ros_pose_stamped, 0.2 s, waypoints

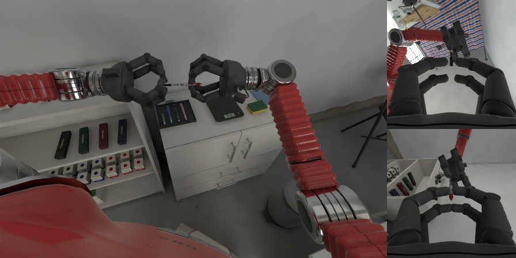R 415 230 1224, -50 87 0, 1 0 100, 2, tips 18 -9 130, 18 9 131, -18 6 129, -18 -6 129. L 369 261 1240, 50 -87 2, 79 46 40, 12, tips 18 14 131, 18 -14 131, -18 -13 130, -18 14 130. Camera 83 36 1490, 56 30 -77, 47 -88 0
right_pose: {position: {x: 0.4149, y: 0.2299, z: 1.2243}, orientation: {x: 0.181, y: -0.682, z: -0.684, w: 0.186}}
right_gripper: {position: 0.0021}
right_thumb: {thumb_x: 0.0184, thumb_y: -0.0095, thumb_z: 0.1305}
right_index: {index_x: 0.0184, index_y: 0.0086, index_z: 0.1308}
right_middle: {middle_x: -0.0184, middle_y: 0.0059, middle_z: 0.1289}
right_ring: {ring_x: -0.0184, ring_y: -0.0059, ring_z: 0.1290}
left_pose: {position: {x: 0.3694, y: 0.2610, z: 1.2399}, orientation: {x: 0.468, y: 0.523, z: -0.222, w: 0.677}}
left_gripper: {position: 0.0121}
left_thumb: {thumb_x: 0.0184, thumb_y: 0.0139, thumb_z: 0.1305}
left_index: {index_x: 0.0184, index_y: -0.0142, index_z: 0.1307}
left_middle: {middle_x: -0.0184, middle_y: -0.0132, middle_z: 0.1301}
left_ring: {ring_x: -0.0184, ring_y: 0.0135, ring_z: 0.1302}

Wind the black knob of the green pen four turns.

right_pose: {position: {x: 0.4148, y: 0.2300, z: 1.2245}, orientation: {x: 0.181, y: -0.682, z: -0.684, w: 0.186}}
right_gripper: {position: 0.0000}
right_thumb: {thumb_x: 0.0184, thumb_y: -0.0017, thumb_z: 0.1258}
right_index: {index_x: 0.0184, index_y: -0.0042, index_z: 0.1231}
right_middle: {middle_x: -0.0184, middle_y: -0.0036, middle_z: 0.1227}
right_ring: {ring_x: -0.0184, ring_y: 0.0036, ring_z: 0.1229}
left_pose: {position: {x: 0.3767, y: 0.2657, z: 1.2417}, orientation: {x: 0.331, y: 0.616, z: -0.376, w: 0.609}}
left_gripper: {position: 0.0124}
left_thumb: {thumb_x: 0.0184, thumb_y: 0.0142, thumb_z: 0.1305}
left_index: {index_x: 0.0184, index_y: -0.0148, index_z: 0.1301}
left_middle: {middle_x: -0.0184, middle_y: -0.0127, middle_z: 0.1301}
left_ring: {ring_x: -0.0184, ring_y: 0.0137, ring_z: 0.1302}
